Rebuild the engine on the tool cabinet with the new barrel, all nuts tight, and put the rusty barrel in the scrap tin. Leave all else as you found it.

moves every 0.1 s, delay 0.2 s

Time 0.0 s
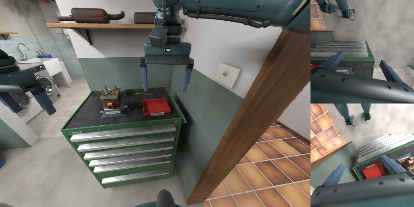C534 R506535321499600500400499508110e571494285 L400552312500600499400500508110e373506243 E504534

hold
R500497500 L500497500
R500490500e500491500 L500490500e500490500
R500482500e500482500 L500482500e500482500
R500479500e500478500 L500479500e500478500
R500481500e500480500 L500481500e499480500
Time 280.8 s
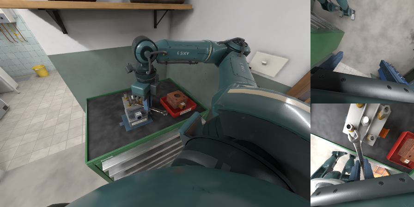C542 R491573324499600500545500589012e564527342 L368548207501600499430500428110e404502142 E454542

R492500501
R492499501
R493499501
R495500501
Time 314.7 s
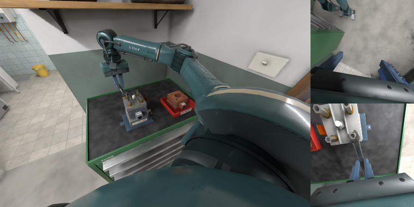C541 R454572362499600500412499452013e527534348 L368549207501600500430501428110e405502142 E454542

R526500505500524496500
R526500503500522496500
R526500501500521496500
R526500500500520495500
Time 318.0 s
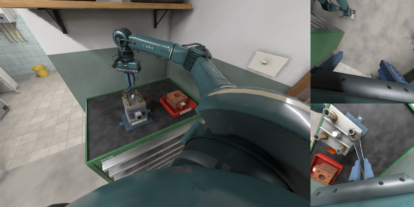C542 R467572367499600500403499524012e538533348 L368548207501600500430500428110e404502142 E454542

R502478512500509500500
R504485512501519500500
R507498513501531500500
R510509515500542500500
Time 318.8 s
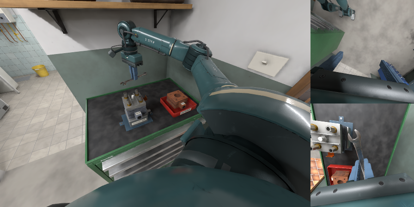C542 R471568377500600500436500577012e538532348 L368548207501600500430500428110e404502142 E454542

R513519518501555500500e506504500
R512519519501555501500e506503500
R512519519500555501500
R513519518500555500500
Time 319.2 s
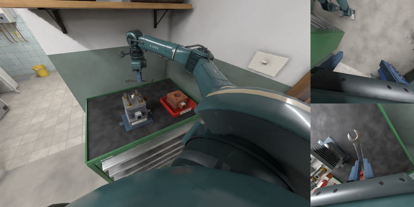C542 R477576385500600500514500599012e541534348 L368548207501600500430500428110e404502142 E454542

R513520518500555500500
R513519519501555500500
R513519519501556500500
R512519518500556500500
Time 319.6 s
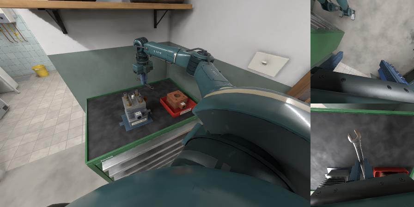C542 R482585393499600500582500557012e542538348 L368548207501600500430500428110e404502142 E454542

R512519518500555500500
R512519519500555500500
R513519519500555500500
R513519518500555500500
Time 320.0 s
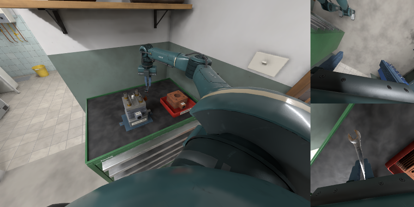C542 R488594401500600500598501478012e541541348 L368548207501600500430500428110e404502142 E454542

R512518518501555500500
R511519517501551500500
R509520512500537500500
R505520507500521500500
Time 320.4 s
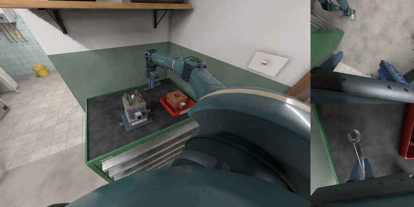C542 R494602409499600500550501413012e537544348 L368548207501600500430500428110e404502142 E454542

R502516503
R500511501500502500500
R500506500
hold
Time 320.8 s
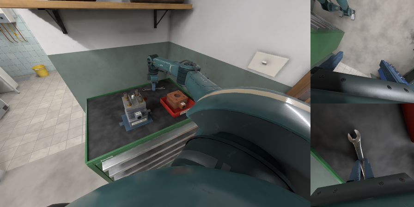C542 R496610413499600501515501401012e533548347 L368548207501600500430500428110e404502142 E454542

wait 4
R499499500
hold
R499499500
hold
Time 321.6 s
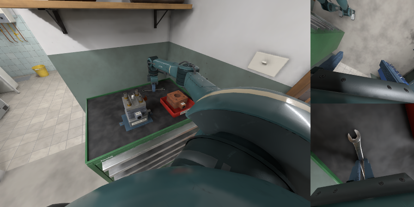C542 R496612413499600500515500401012e532549347 L368548207501600499430500428110e404502142 E454542

hold
R500500500500500500518
hold
hold
hold
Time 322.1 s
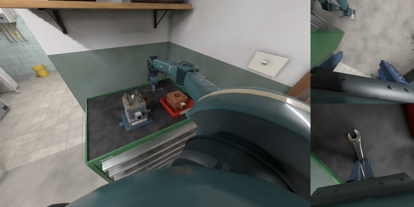C542 R496612413499600500515500401017e532549347 L368548207501600499430500428110e404502142 E454542

hold
hold
R500488499
R501476497
R504468492
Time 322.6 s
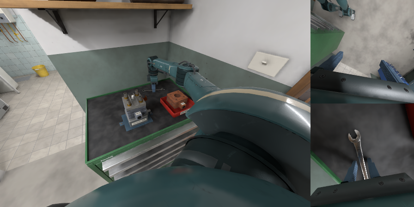C542 R496612413499600500515500401030e532549347 L368548207501600500430500428110e404502142 E454542

R507465485500500500540
R510461479500500500540e537483498
R512459474500500500540e538482496
R512458472500500500540
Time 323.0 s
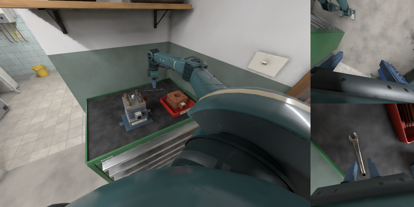C542 R497599409499600501515501401035e541543348 L368548207501600500430500428110e404502142 E454542

R512458472499500500540
R512458472499500500540
R512458472499500500539
R512458472
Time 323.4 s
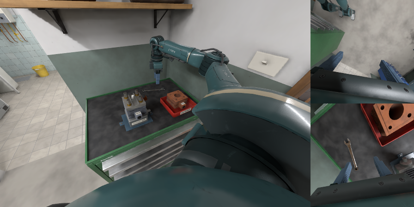C542 R502581398499600501515502401071e555537345 L368548207501600500430500428110e404502142 E454542

R512458471
R512458472
R512460474e510490495
R509468479e509483494
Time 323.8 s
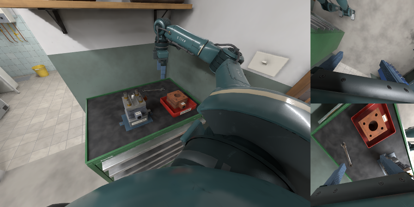C542 R507563386499600501515501401107e564533342 L368548207501600499430500428110e404502142 E454542

R506478485e508482494
R503488492e505490496
hold
hold
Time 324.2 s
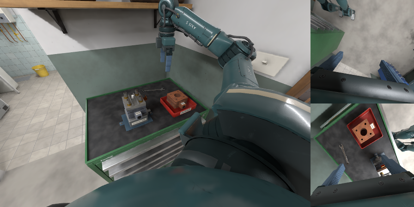C542 R512549376499600501515501401110e568527340 L368548207501600500430500428110e404502142 E454542

hold
R500500500
hold
hold
